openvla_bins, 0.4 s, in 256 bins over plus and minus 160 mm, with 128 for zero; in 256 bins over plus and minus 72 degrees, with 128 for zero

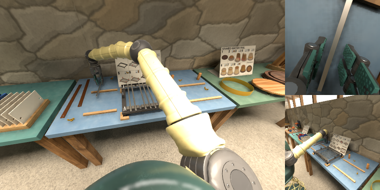R -397 -122 883, 1 80 60, -98 12 -14, 34. Base. Head -31 41. Camera 521, 0 -76 -65

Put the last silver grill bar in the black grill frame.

128 135 134 128 128 128 77 128 128 128 128 128
